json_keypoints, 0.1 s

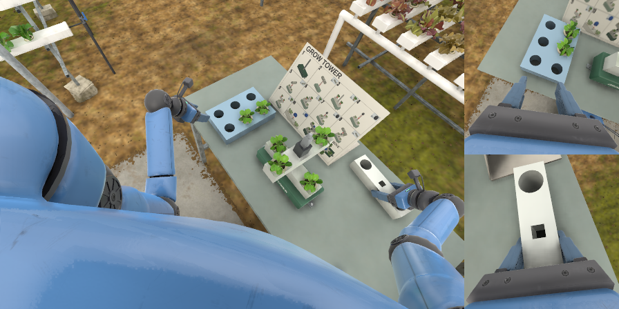R 549 -434 27, 37 41 -83, 75 -66 0, 62. L 531 321 184, 54 -24 -80, -40 -91 0, 58. Base. Camera 88 22 891, 41 16 -90, 36 -93 0
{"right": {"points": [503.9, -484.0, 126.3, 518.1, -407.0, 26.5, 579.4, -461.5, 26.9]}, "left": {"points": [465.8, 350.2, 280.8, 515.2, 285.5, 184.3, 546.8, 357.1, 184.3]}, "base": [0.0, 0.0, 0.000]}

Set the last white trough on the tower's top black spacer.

{"right": {"points": [503.6, -484.7, 134.4, 521.8, -410.3, 35.2, 575.8, -458.4, 35.5]}, "left": {"points": [465.9, 350.3, 280.8, 515.2, 285.6, 184.3, 546.9, 357.3, 184.2]}}
